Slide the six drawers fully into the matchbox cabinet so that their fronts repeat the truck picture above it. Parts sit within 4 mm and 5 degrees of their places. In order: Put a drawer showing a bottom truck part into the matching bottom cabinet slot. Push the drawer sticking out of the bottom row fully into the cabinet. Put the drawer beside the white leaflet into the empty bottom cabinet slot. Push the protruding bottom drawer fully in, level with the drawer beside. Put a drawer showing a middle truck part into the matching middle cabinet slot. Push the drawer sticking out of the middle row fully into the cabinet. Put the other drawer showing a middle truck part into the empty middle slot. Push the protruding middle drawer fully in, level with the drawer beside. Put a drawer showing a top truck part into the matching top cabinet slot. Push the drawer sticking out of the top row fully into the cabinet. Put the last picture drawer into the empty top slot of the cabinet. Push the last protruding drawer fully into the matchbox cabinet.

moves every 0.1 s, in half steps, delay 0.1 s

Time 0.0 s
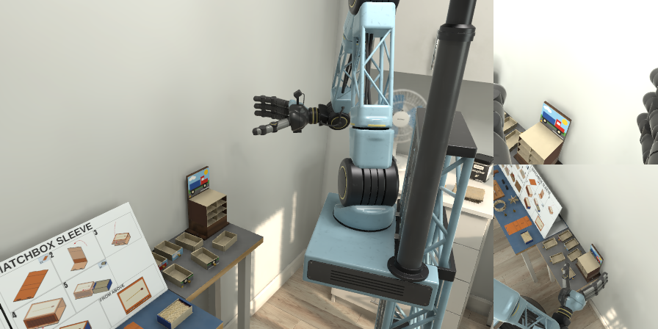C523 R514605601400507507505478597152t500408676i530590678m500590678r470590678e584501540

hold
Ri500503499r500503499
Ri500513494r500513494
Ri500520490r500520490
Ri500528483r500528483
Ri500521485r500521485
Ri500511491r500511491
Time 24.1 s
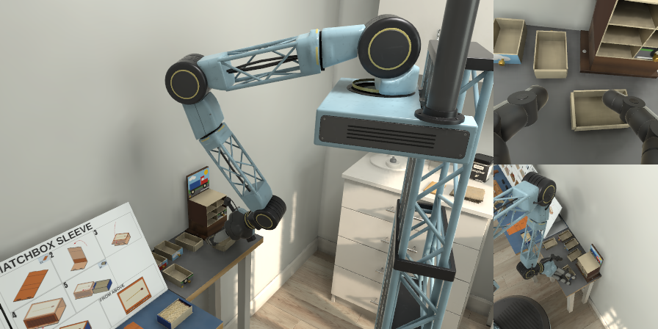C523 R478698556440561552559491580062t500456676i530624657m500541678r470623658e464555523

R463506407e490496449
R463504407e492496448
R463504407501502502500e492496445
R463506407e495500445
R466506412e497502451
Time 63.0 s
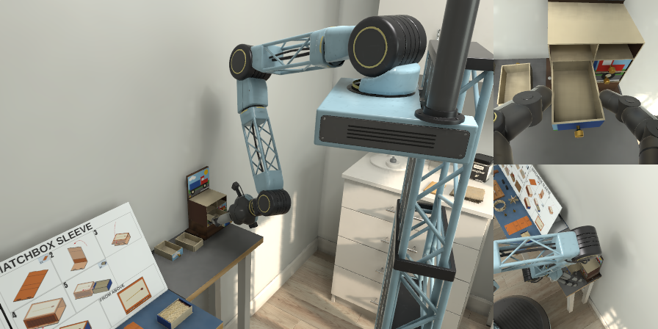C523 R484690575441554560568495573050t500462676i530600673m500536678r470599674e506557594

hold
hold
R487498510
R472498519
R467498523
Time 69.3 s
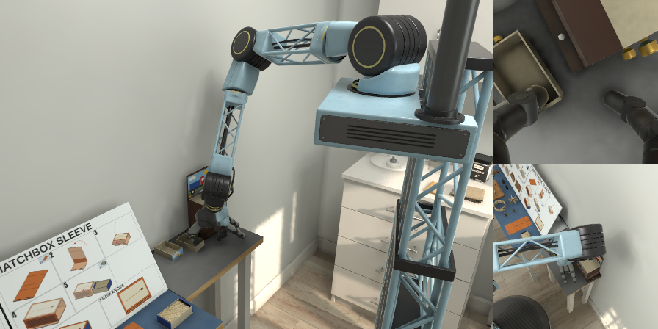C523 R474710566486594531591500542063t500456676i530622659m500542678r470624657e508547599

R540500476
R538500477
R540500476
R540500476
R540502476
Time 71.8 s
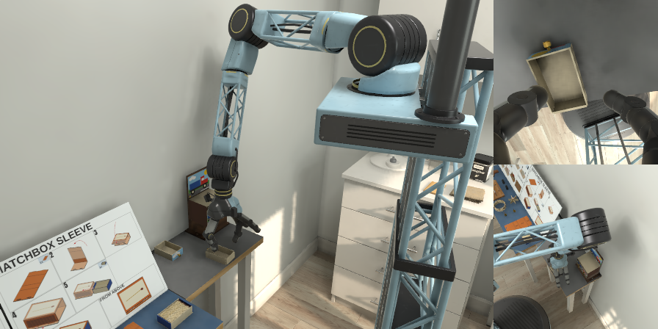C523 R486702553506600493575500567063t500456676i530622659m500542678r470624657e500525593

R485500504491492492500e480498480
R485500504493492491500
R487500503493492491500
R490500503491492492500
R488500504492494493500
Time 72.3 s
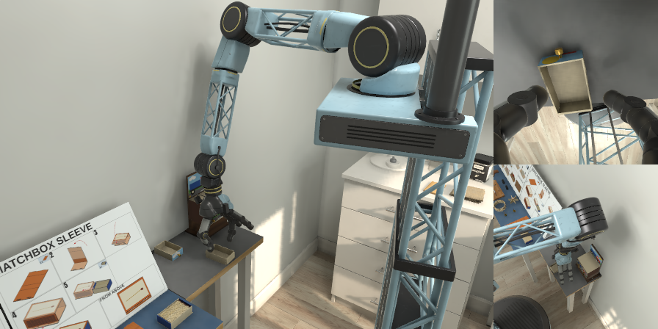C523 R482702553515598487569499572063t500456676i530622659m500542678r470624657e503529596

R487500506492494493500e540536532
R487502503491492492500e537538527
R487502506491492492500e528538519
R482502504490490487500e519542511
R480500503489488486500
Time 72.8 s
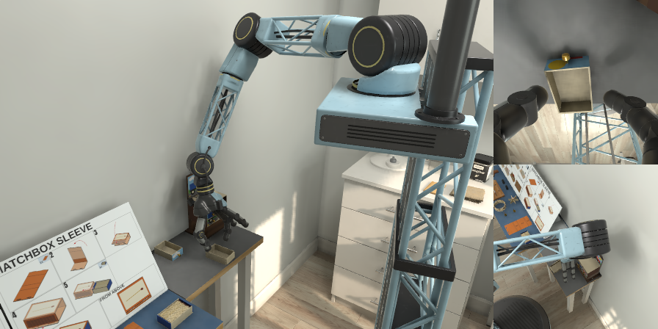C523 R479702554524595480564500577063t500456676i530622659m500542678r470624657e511539601

hold
hold
hold
hold
R500518497
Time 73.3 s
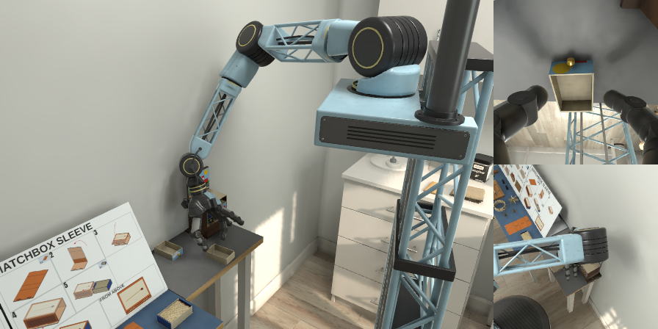C523 R477702554530593477561500580063t500456676i530622659m500542678r470624657e512542602

R502534493500502500500
R502538493
R501532494
R500518497500500500500
hold
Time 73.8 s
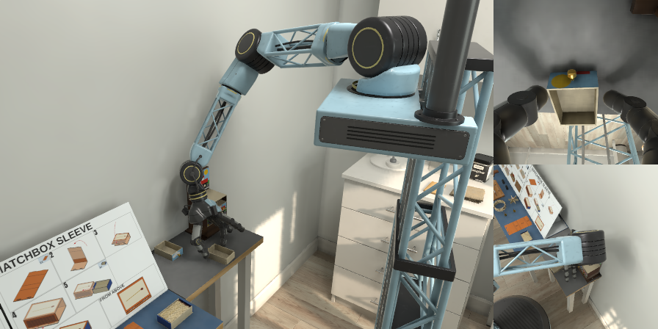C523 R477710553530593477561500579063t500456676i530622659m500542678r470624657e511549600

R500500500
Rt500501500i500503497m500499500
Rt500505500m500495500
R500502500
Rt500505500i500503497m500495500
Rt500505500m500495500
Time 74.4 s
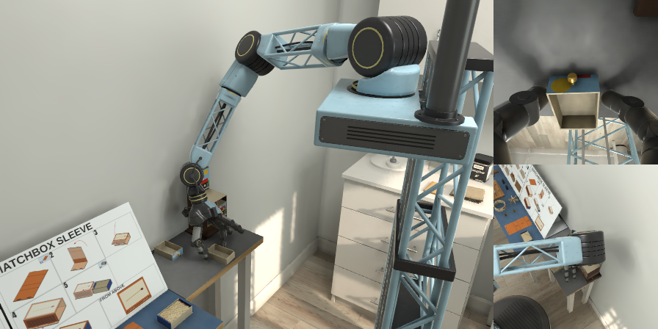C523 R477711553530593477561500579055t500460676i530621660m500538678r470624657e511550600

Rt500505500
Rt500501500m500497500
Rt500503499i500500499m500493498r500494505
Ri500496503m500492498r500493506
Rt500505499i500495504m500492498r500492506
Ri500496503m500493499r500492506
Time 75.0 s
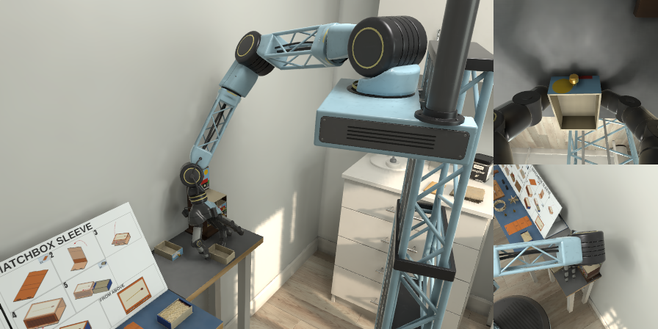C523 R477711553530593477561500579051t500461676i530614666m500536677r470618662e511550600

Rr500492506
Ri500499500r500492505
R500496500r500492505
R500478500r500492505
R500458500500498500500i500504497r500493504
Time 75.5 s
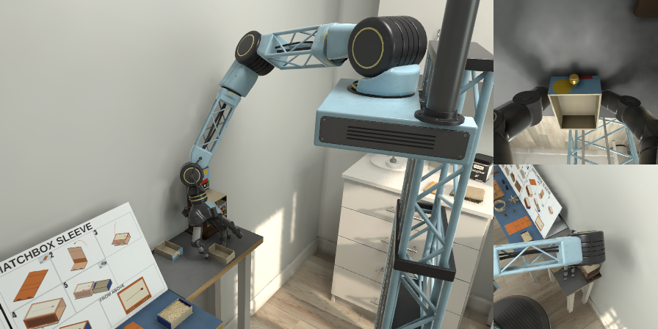C523 R477707553530593477561500579051t500462676i530606672m500536678r470605671e511548600

R506436501500490500500
R514418499500480500500
R528408496500464500500r500498501
R539406492500450500500
R542412492500442500500e482406484
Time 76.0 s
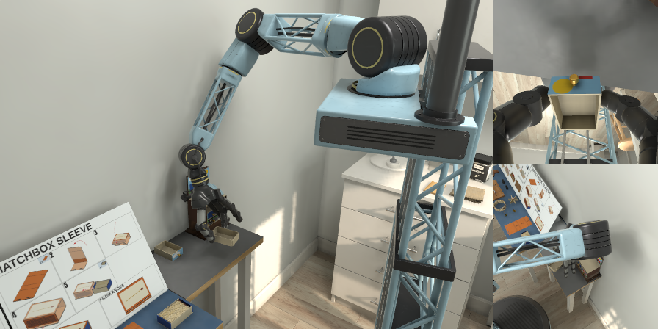C523 R483687552533593485539500592051t500462676i530606672m500536678r470601673e511527602

R540424496500438497500e482418481
R534444504500434497500e480440478
R527466509500432497500
R522480515500432497500
R518490516500434497500
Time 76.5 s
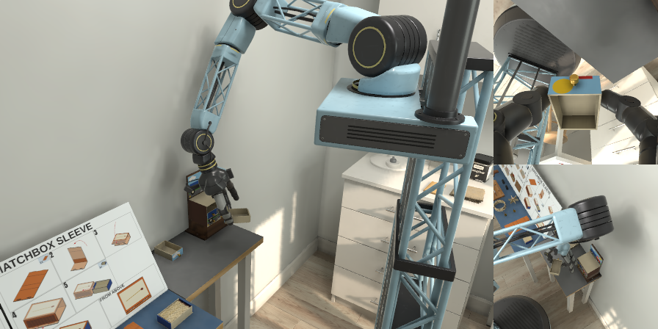C523 R491674555536593507480501598051t500462676i530606672m500536678r470600673e505511596

R516496520500434500500
R516502520500432500500
R515504522503432500500
R512506521503432500500e477488477
R513510523500432500500e485496484
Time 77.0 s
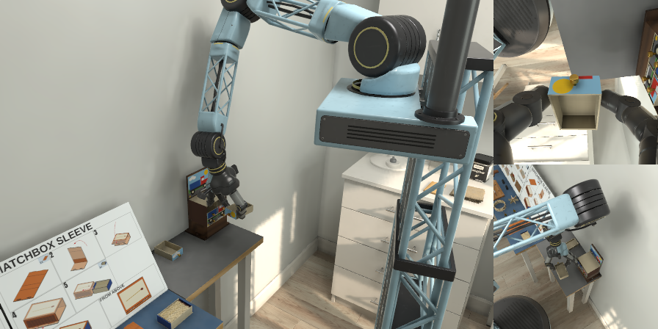C523 R495674561526593527425501567051t500462676i530606672m500536678r470600673e499506589

R514512524500434500500e489498489
R513512526501434502500e491498492
R510512525501432502500e495500497
R513514526503432500500e500504503
R514514527503434500500e507510509
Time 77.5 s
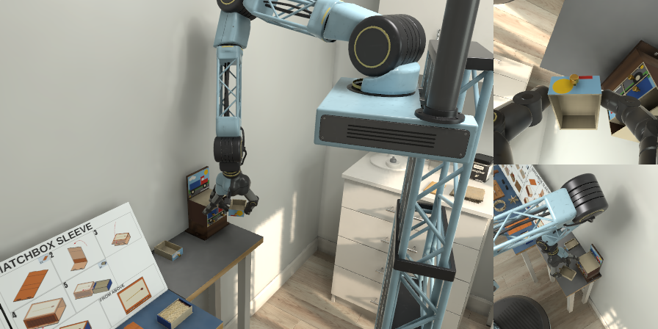C523 R498678570503593537400502503051t500462676i530606672m500536678r470600673e497507587

R514512530501434502500e515508516
R512512529500434500500e518504519
R512512529501434502500e524510524
R511512530501436502500e524506524
R506510531501440502500e527504525
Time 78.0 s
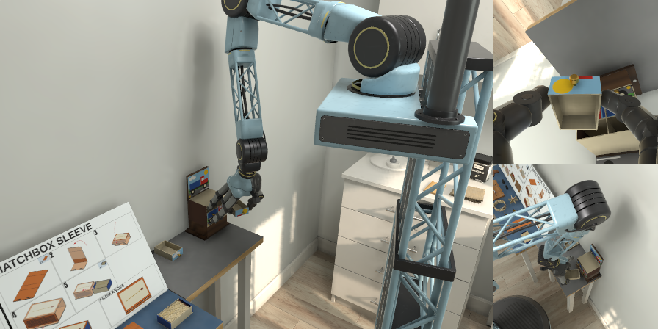C523 R500681577482593532417503445051t500462676i530606672m500536678r470600673e502508592

R499510531501446502500e526502523
R492508529500462500500e521500517
R487504526500476500500e513494510
R488500514e505494503
Re504500502
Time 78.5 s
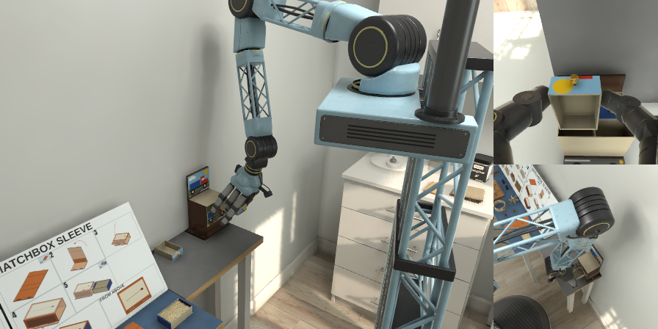C523 R498682583475593526434503425051t500462676i530606672m500536678r470600673e506508596

R500500500
hold
hold
R500498503501500502500
R499498506
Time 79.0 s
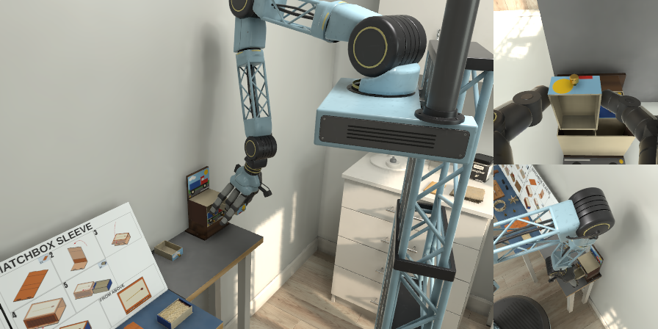C523 R498682583474593526434503425051t500462676i530606672m500536678r470600673e506508596

R501500507501500502500
R501500507
R498500507
R493498508
R491498507
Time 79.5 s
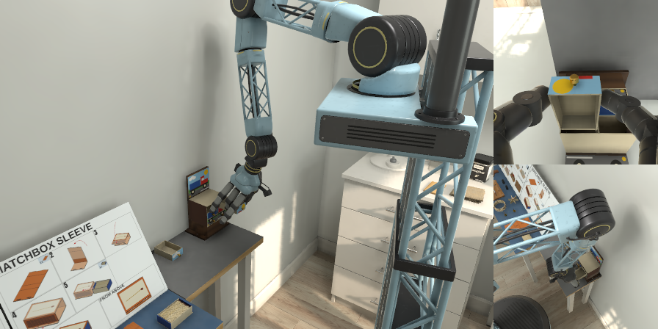C523 R497682585474593527434503425051t500462676i530606672m500536678r470600673e507508596

R489500506
R491500507
R491500507
hold
hold
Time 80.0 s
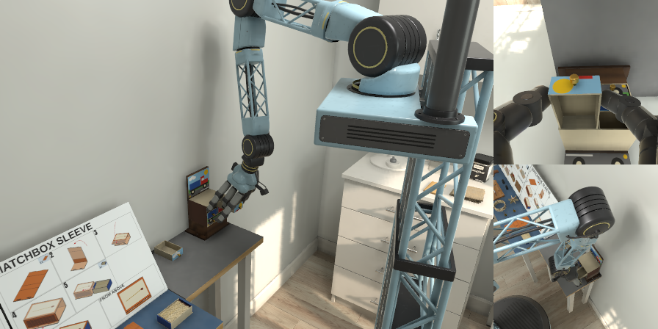C523 R495682587474593527434503425051t500462676i530606672m500536678r470600673e506507596

hold
R491500507
R481500515
R472498519e496492495
R469498522e496492495
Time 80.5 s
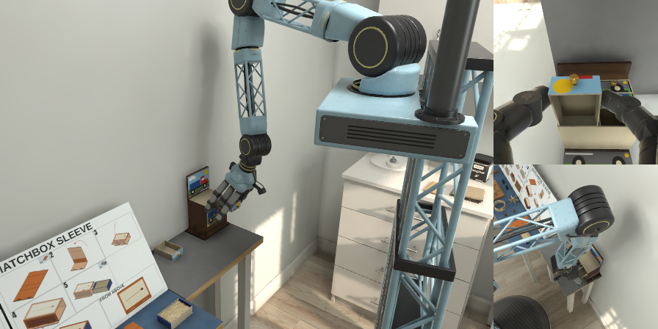C523 R491682589474593527434503425051t500462676i530606672m500536678r470600673e505506595

R473498521e496492495
R480500516t500504499i500504497m500494499e498496497
R489500509t500501500i500502499m500498500
Rt500499500i500501500m500501500
hold
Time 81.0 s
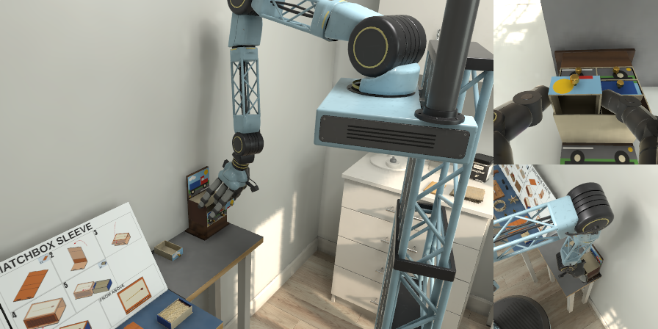C523 R486682592474593526434503425052t500462676i530606672m500537678r470601673e505505594

Rt500499500m500501500
Rt500498500i500499501
Rt500496500i500501499m500503500r500501499
Rt500495500i500500501m500504500r500502499
Ri500501500
Ri500501500
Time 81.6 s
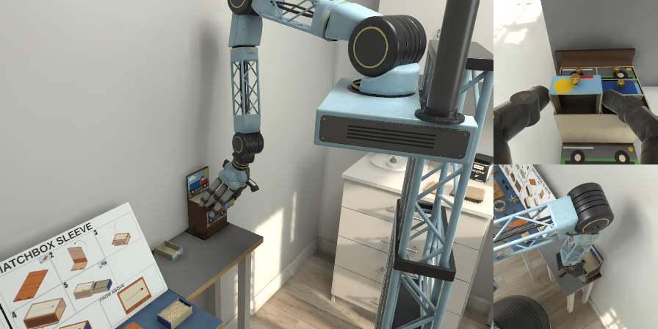C523 R487682593474593527434503425060t500457676i530607671m500541678r470602672e505505594

R503500498i500509494r500510494
R514500489r500514491
R527500479500498500500i500513489r500515490
R534500476501498502500i500510492r500512491
R535500477502496503500i500509493r500508494
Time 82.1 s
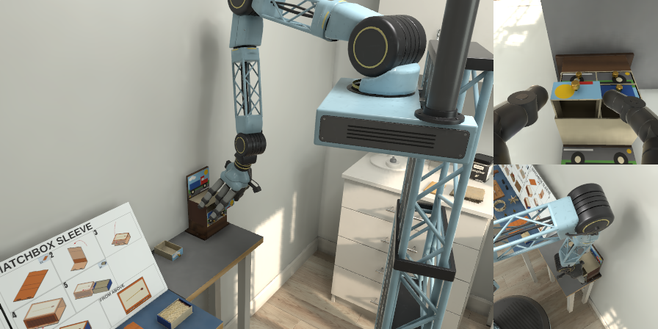C523 R491682589473593527434503425062t500456676i530615665m500542678r470619662e506506595

R527500489505492506500i500509492r500505496e523516523
R514500502506488511500i500505496e529518528
R509500508506486511500i500504496r500501499e532520528
R505500509506486511500
R502500509506486511500
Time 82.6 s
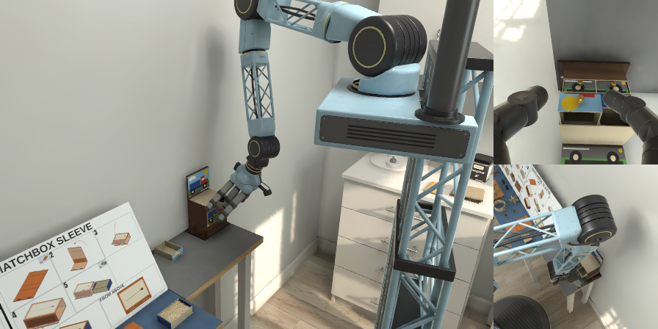C523 R495682589463589527442501418062t500456676i530624658m500542678r470624658e512511601

R503500510507488512500
R506500511506488513500r500502498
R505500509504486512500
R503500510504486512500
R503500510506486513500e537522524
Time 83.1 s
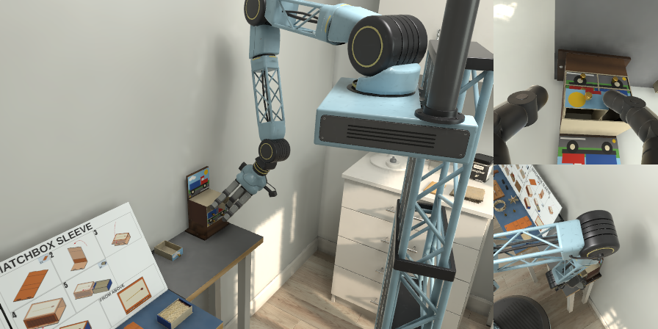C523 R496682591451583526453500412063t500456676i530624657m500542678r470623659e520515607

R506500511504486512500e543524525
R504500512504488512500
R497500512503490510500r500503497
R488500514502492509500
R481500518501494504500
